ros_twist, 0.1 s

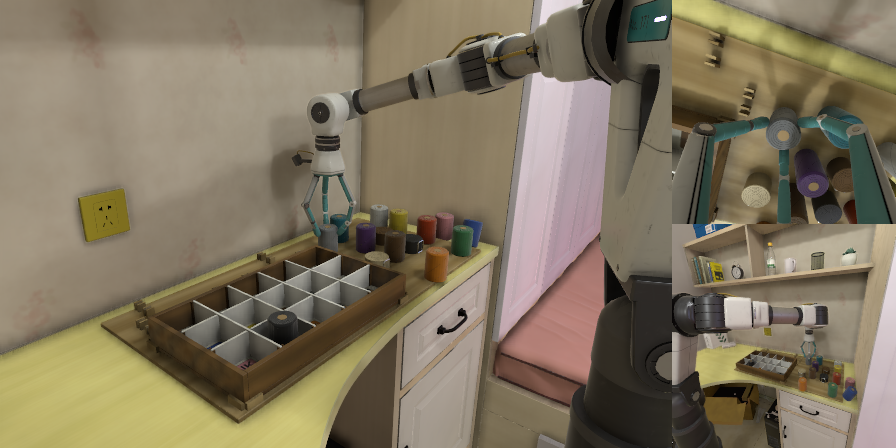R 534 -582 70, 0 0 -100, -58 -81 0, 45, tips 0 -30 200, 24 14 199, -25 15 199. Base. Camera 199 515 494, 26 -91 -34, -96 -28 0

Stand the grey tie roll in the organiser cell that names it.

twist: {linear: {x: 0.000, y: -0.003, z: 0.056}, angular: {x: 0.00, y: 0.00, z: 0.00}}
gripper: {position: 0.025}
thumb: {thumb_x: 0.000, thumb_y: 0.000, thumb_z: 0.000}
index: {index_x: 0.000, index_y: 0.000, index_z: 0.000}
middle: {middle_x: 0.000, middle_y: 0.000, middle_z: 0.000}
cmd_vel: {linear: {x: 0.000, y: 0.000}, angular: {z: 0.00}}
